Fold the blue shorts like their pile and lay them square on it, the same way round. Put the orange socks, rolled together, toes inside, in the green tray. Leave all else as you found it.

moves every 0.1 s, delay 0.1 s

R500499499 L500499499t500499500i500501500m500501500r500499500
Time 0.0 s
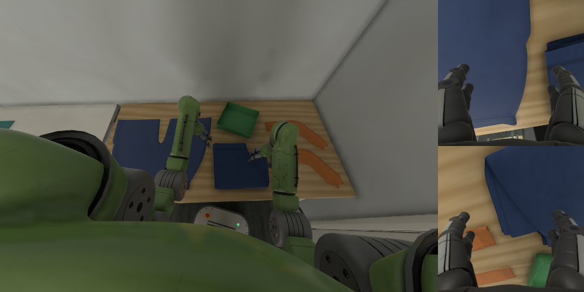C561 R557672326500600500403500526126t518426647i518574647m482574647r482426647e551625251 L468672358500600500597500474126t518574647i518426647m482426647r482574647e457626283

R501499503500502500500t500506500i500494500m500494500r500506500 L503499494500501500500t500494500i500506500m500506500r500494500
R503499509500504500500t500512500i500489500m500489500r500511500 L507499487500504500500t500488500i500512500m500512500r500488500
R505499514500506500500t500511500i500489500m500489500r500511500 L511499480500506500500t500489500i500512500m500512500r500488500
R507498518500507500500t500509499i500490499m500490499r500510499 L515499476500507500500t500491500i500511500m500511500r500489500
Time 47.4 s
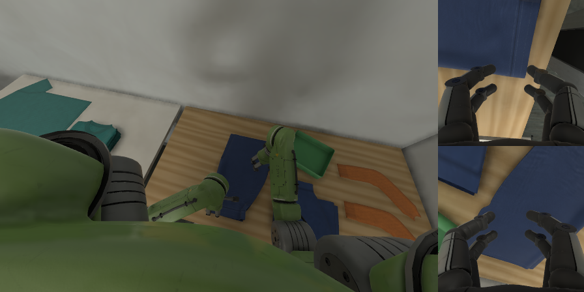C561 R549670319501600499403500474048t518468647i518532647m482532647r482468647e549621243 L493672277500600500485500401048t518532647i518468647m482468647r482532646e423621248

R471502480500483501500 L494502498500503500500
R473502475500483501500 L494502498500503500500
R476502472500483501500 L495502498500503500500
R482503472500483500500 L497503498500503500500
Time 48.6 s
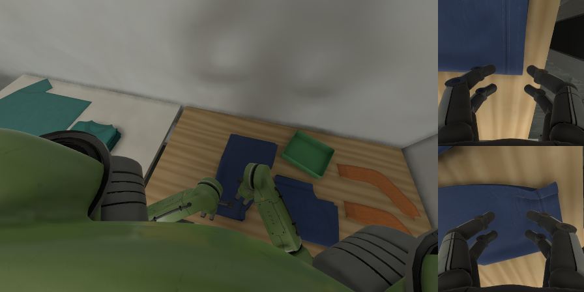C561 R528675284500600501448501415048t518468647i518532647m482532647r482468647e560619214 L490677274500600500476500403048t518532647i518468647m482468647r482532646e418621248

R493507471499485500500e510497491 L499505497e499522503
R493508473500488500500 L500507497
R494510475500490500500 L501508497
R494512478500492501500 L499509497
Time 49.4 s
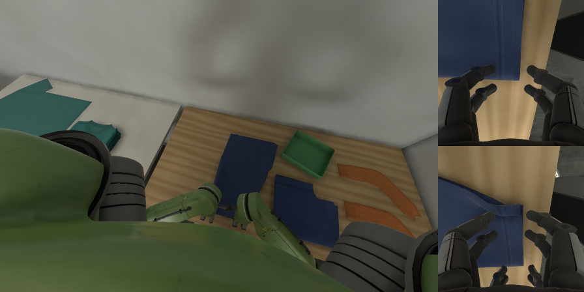C561 R523683264500600500474500404048t518468647i518532647m482532647r482468647e576619209 L489684272500600500475500403048t518532647i518468647m482468647r482532646e416627249

R499502496
hold
R500500500
R500500500
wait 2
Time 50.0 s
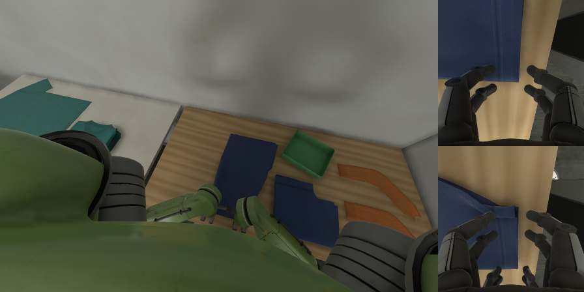C561 R522684263500600500475500403048t518468647i518532647m482532647r482468647e577619209 L489684272500600500475500403048t518532647i518468647m482468647r482532646e416627249

R500500501 L501500501
hold
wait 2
R499504500501500500500e502506500 L500504500501500500500e500499500
R499509500e502505501 L499509500502501500500e497501502
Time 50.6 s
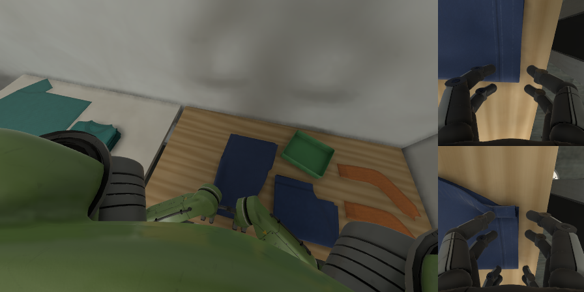C561 R522684263500600500475500403048t518468647i518532647m482532647r482468647e577620209 L489684272501600500476500403048t518532647i518468647m482468647r482532646e416627250

R499512500502500500500 L498512501502501500500
R499513500502501500500 L499512501502500500500
R499511501502500500500 L499511500502500500500
R500509500502500500500 L500508500
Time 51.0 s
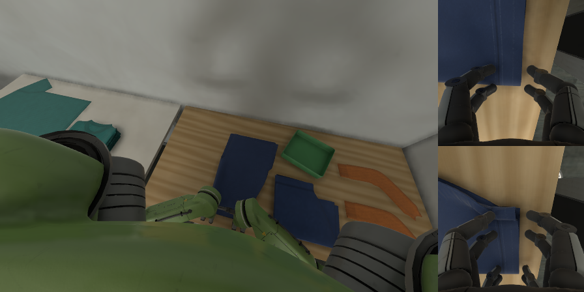C561 R522689263500600503475503403048t518468647i518532647m482532647r482468647e578621210 L489689272500600503475503403048t518532647i518468647m482468646r482532646e414627251

R500507500 L500507500
R500506500 L500506499
R500505500 L499505499
R500504500 L499505500m500501500
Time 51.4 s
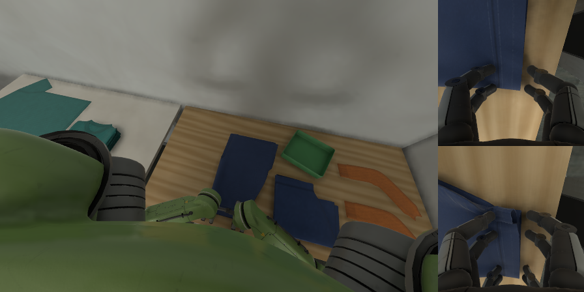C561 R522691264500600504475504403048t518468647i518532647m482532647r482468646e578622210 L489691272500600504475504403048t518532647i518468647m482467646r482532646e414628251

R500503500
hold
L498503500m500501501
Rr500499501
Rt501500500
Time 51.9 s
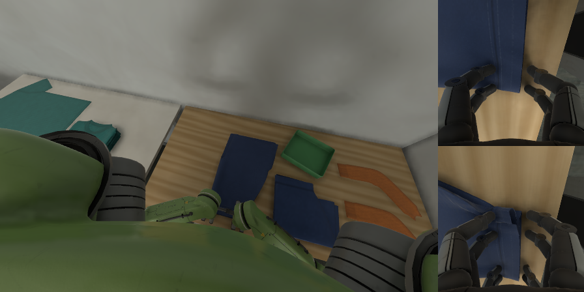C561 R522692264500600505475505403048t519468647i518532647m482532647r482469646e579622210 L489692272501600505474505403048t518532647i518468646m482467646r482532646e414628252

hold
Rt500503500i500497500m500497500r500502501 Lt500497500i500502500m500503500r500497500
R501503501t500505500i500495500m500495500r500504500 L499503501t500495500i500504500m500505500r500495500
R501503502i500495500m500495500r500505500 L499503502t500495500
R501503502t500505500i500495500m500495500r500505500e496506499 L499503503t500495500i500504500r500495500e502500497
R501502502t500505500i500495500m500495500e496507499 L499503503t500495500i500504500m500504500r500495500e502500496
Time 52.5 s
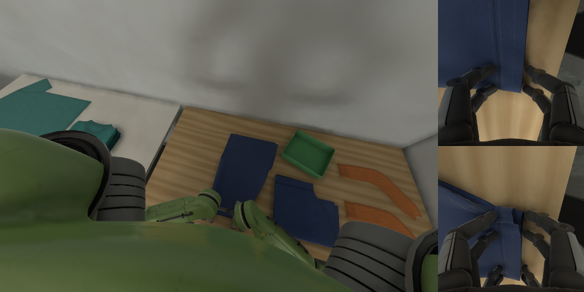C561 R522692265500600505475505403040t519471647i518528647m482527647r482472646e578622210 L489692273501600505474505403040t518527647i518471646m482470646r482527646e414628251

R501502502t500505500i500495500m500495500r500504501e496506499 L499503502t500495500i500504501m500504501r500495500e502501496
R501502502t500505500i500495500m500495500r500504501e496505499 L499503502t500495500i500504501m500504501r500495500e502501496
R501502502t500505500i500495500m500495500r500504501e496505499 L499502503t500495500m500504501r500495500e502502496
R501503502t500505500i500494500m500495500r500505500e496505500 L499503503t500495500i500504500m500504500r500495500e502501497
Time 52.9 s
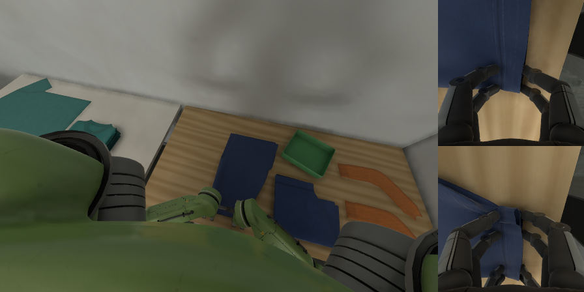C561 R522691266500600505475505403031t518476647i518523647m482522647r482476646e577624209 L490691274501600504475505403030t518521647i518476646m482474646r482523647e415627250

R501503502t500505500i500494500m500494500r500505500 L499503503t500495500i500504500m500504500r500495500
R501503503t500505500i500494499m500493499r500505500 L499503503t500495500i500504500m500504500r500494500
R501503503t500506500i500493499m500492499r500505500 L499503503t500495500i500504501r500494500
R502503503t500506500i500493499m500492499r500505500 L499503503t500495500i500504501m500504501r500493500
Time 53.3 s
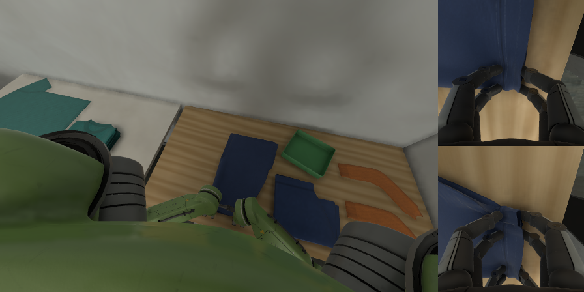C561 R522691267500600505475505403022t518480647i518518647m482521648r482480646e576624209 L490691275501600504475504403020t519516647i518479646m482478646r482519647e416627249

R502503503t500506500m500497499r500505500 L499503504500500500500t500494499i500504500r500493499
R502503503t500506500i500494500r500505500 L499503504t500494500i500505500m500504501r500492499
R502503502t500506499i500495500r500505500 L499503503t500494500i500505500m500505500r500492499
R501503502t500506499i500494500r500505500 L499503503t500494499m500505500r500493499
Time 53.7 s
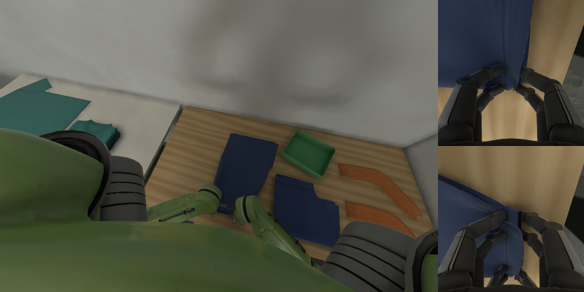C561 R523690269500600505475505403011t518486647i518513647m482519647r482485646e574624209 L490690277501600505475505403012t519511647i518483646m482482646r482514648e417627248

R502503503t500506499i500494499r500505500 L500503504t500498499i500505500m500505500r500492499
R502503503t500506500i500493499r500505500 L500503504i500506500m500505500r500492499
Rt500505500i500497499r500505500 Lm500505500r500496499
Rt500506500r500505500 Li500506500m500506500
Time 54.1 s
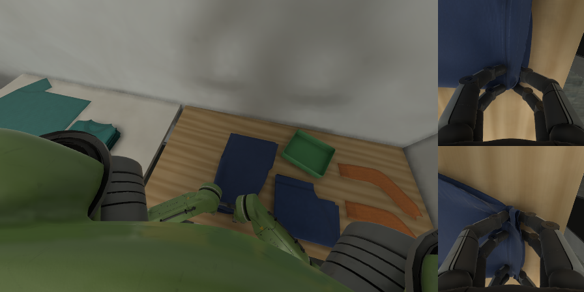C561 R523690270500600505475504403005t518491647i518512648m482520647r482489647e573625209 L491690278501600505475505403009t519511648i518486647m482485647r482512649e418628248

Rt500501499r500506499 Li500507500m500506500
Rr500506499 Li500502499m500507499r500496498
Rr500506499 Lt500492497i500510496m500510496r500486494
Rr500506500 Lt500481491i500525487m500524487r500471485
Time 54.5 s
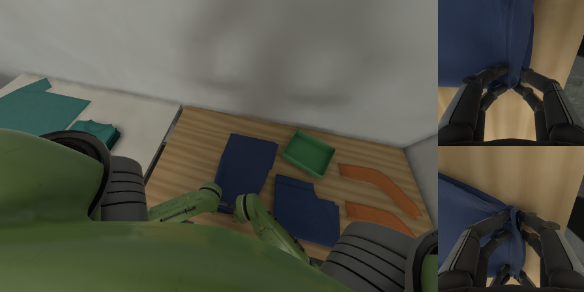C561 R523690270500600505475504403005t518491647i518512648m482520647r482492647e573625209 L491690278501600505475505403007t519511648i518488647m482487648r482513649e418628248

Rt500506497i500488495m500489496r500508496 Lt500473485i500536477m500535478r500461475
Rt500517492i500474487m500474489r500522487 Lt500475484i500538474m500535476r500463474
Rt500525485i500463476m500463479r500533476
Rt500527484i500462474m500465479r500533476
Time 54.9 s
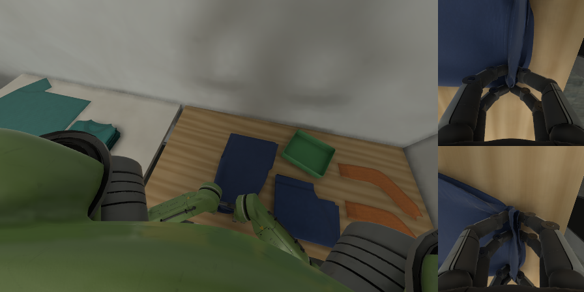C561 R523690270500600504475504403001t518493646i518510647m482514645r482497645e573625209 L491690278501600505475505403000t519506645i518490646m482491645r482506646e418628247

hold
Rm500466480r500532477
Re499496500 L498503500e501494499
R502499501499500499500 L499499502e503495498
R504494504 L500494505499500501500
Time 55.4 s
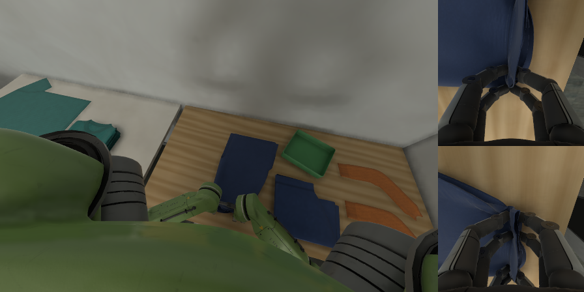C561 R523692270500600504475504403000t518493646i518510646m482514645r482497644e573625209 L491691278501600504475505403000t519506645i518490646m482491645r482505646e419628247

R504489507e493503499 L501489507m500534478
R504485509e491506501 L502485509499499501500r500467476
R504484511500499499500e490506503 L502483511500499501500m500531479
R504483512e488505504 L503483513
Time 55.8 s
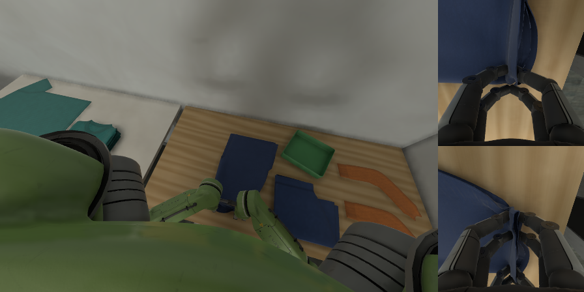C561 R524686273501600504475504403000t518494646i518510646m482514645r482497644e569626209 L491686281501600503475503403000t519506645i518490646m482494644r482503645e423628246

R505483515e486505506 L503483516
R505482518e485506508 L504482519
R505481520e485502510 L504481520501500500500e511501500
R506481521501500499500 L504481521
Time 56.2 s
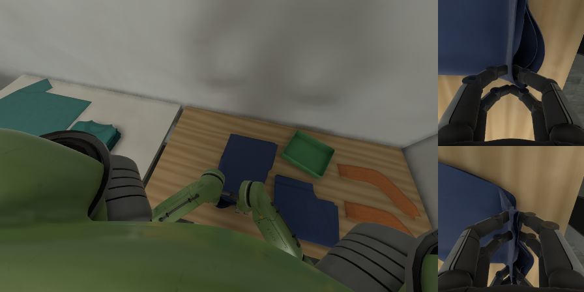C561 R526679279501600504476504403000t518494646i518510646m482514645r482497644e563629212 L493679288501600503475503403000t519506645i518490646m482494644r482503645e429629245

R506481521 L505481522
R506482521 L505482522501500501500
R506481521 L505481522
R505481520501500499500 L505480521502500500500
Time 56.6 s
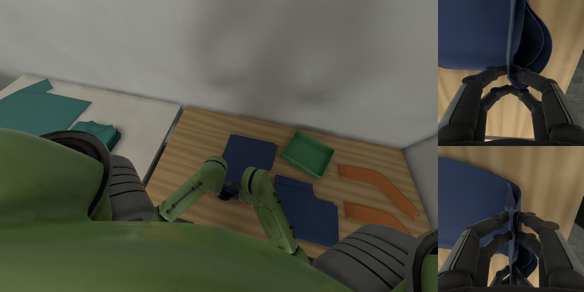C561 R528672289502600505476505403000t518494646i518510646m482514645r482497644e557628219 L495672297501600504475504403000t519506645i518490646m482494644r482503645e438629248

R505480520502500499500 L505480520
R505480520503500499500 L505480520502500499500
R505479519503500499500 L505479520503500499500
R505479519503500499500 L504479519503500500500
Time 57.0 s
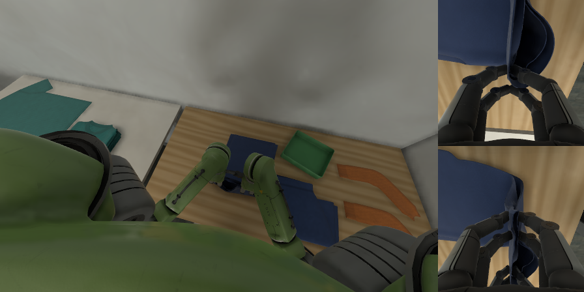C561 R531663297503600507476508403000t518494646i518510646m482514645r482497644e553625225 L498663305502600507475507403000t519506645i518490646m482494644r482503645e445627252

R505480519 L504480519503500500500
R505480519503500499500 L505480520503499499500
R505480519503500499500 L505481520503500499500
R505481520503500499500 L505481520503500500500
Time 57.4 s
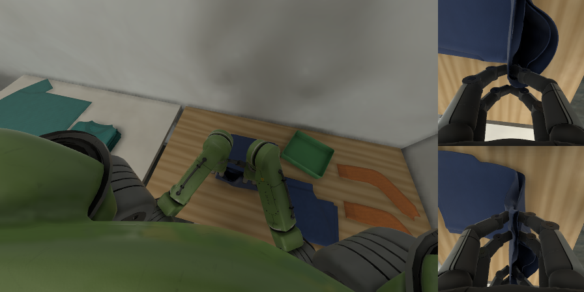C561 R533655305504599511476512404000t518494646i518510646m482514645r482497644e551622232 L500655314502599511476511404000t519506645i518490646m482494644r482503645e450623257

R506482520 L505482520503500500500
R505483520503500499500 L505482520503500499500
R505485519503500499500 L505484519503500499500
R505486518503500499500 L505486517
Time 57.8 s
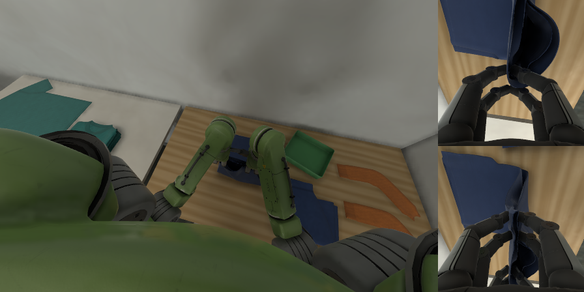C561 R535647314505599514476515404000t518494646i518510646m482514645r482497644e549618239 L502647323503599514475515404000t519506645i518490646m482494644r482503645e456620263

R504487516 L504488516502500499500
R503489514502500500500 L503489515503500499500
R503490512503500500500 L503490512
R503492510 L503491510502500500500
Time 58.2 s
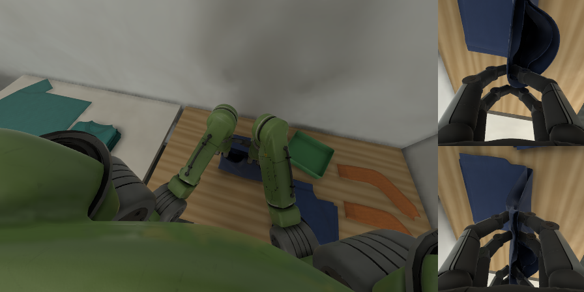C561 R537642321505598517476518405000t518494646i518510646m482514645r482497645e548616244 L504643330504598517475518405000t519506645i518490646m482494644r482503645e459618267

R502495506 L502495506
Le498493497
Le496493495
L499499498
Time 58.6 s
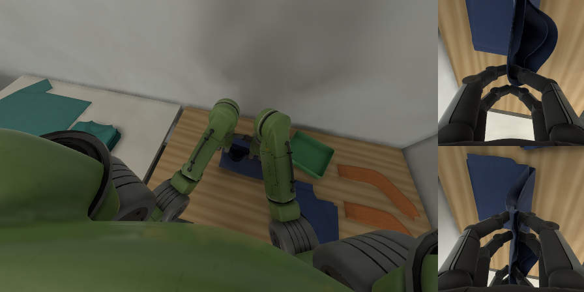C561 R537641324505598518476519405000t518494646i518510646m482514645r482497645e547615246 L505641332504598518476519405000t519506645i518490646m482494644r482503645e460617268

hold
R500499499
hold
Le497495496
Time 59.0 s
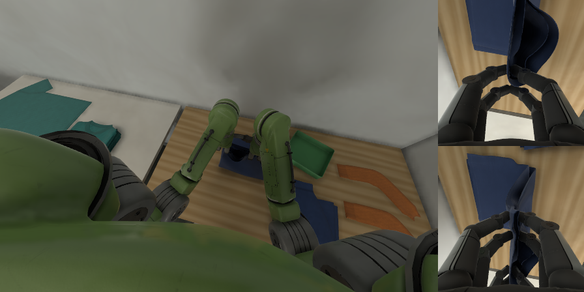C561 R537641324505598518476519405000t518494646i518510646m482514645r482497645e547615246 L505641332504598518475519405000t519506645i518490646m482494644r482503645e460617268

L499499498
hold
hold
hold
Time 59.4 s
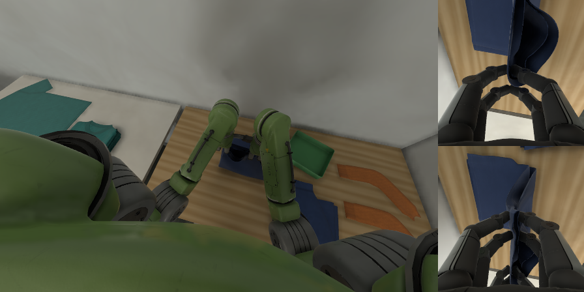C561 R537641324505598518476519405000t518494646i518510646m482514645r482497645e547615246 L504641332504598518476519405000t519506645i518490646m482494644r482503645e460616268

hold
hold
hold
hold
R501502503 L501502504
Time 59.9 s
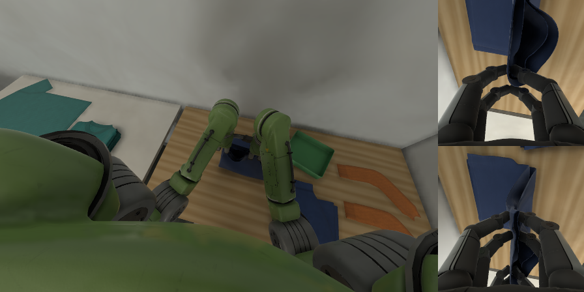C561 R537641324505598518476519405000t518494646i518510646m482514645r482497645e547615246 L504641332504598518475519405000t519506645i518490646m482494644r482503645e460616268

R502504509 L503504509499500500500
R503507513499500500500 L504506513
R504508514 L504508515499500500500e506498510
R504510515498500501500 L504510516498500500500e506497512
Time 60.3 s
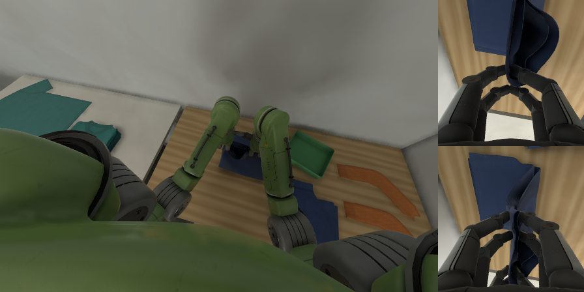C561 R539644329505598517476518405000t518494646i518510646m482514645r482497645e547617250 L506644337503599517475517405000t519506645i518490646m482494644r482503645e462617272

R505510517 L505510517e507499513
R505512518499500501500 L505512518499500499500
R505514519498500501500 L505514519498500500500
R505516520498500500500 L505516520498500500500
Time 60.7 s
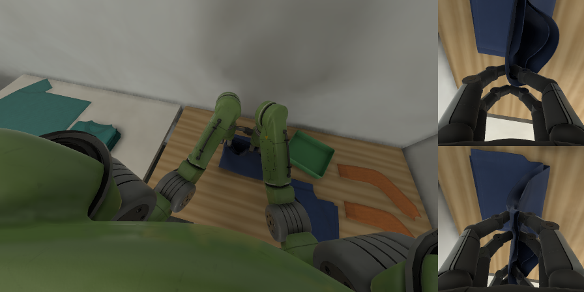C561 R541649337504599513475514404000t518494646i518510646m482514645r482497644e547618258 L508649345503599513475513404000t519506645i518490646m482494644r482503645e466616278

R505517519498500500500 L505517519498500500500
R505518518498500501500 L504518518498500500500
R505518517499500501500 L504518518498500500500
R505518517499500501500 L505519517498500501500
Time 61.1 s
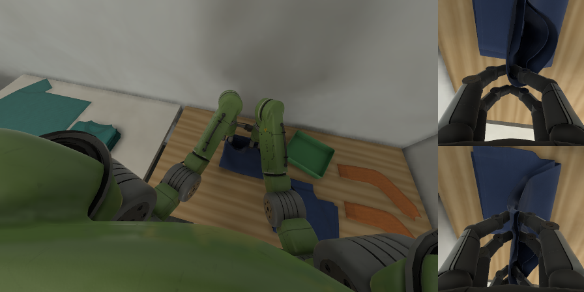C561 R543657345503600509475510404000t518494646i518510646m482514645r482497644e547619266 L510657354503600509475509404000t519506645i518490646m482494644r482503645e469617285

R505518518498500500500 L505519517
R505519518498500500500 L505518518499500500500
R504519518499500501500 L504518518498500500500
R504518517499500501500 L504518518
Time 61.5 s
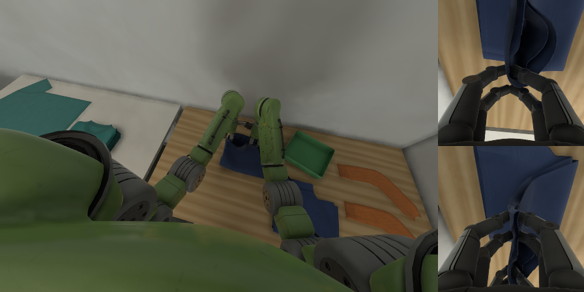C561 R545666353502600506475506403000t518494646i518510646m482514645r482497644e547620274 L512665362501600505475506403000t519506645i518490646m482494644r482503645e473618293

R505518517 L505518518499500500500
R505517518499500500500 L505518517499500500500
R505517518 L505518517499500500500
R505517518499500501500 L504518518499500500500i500538475
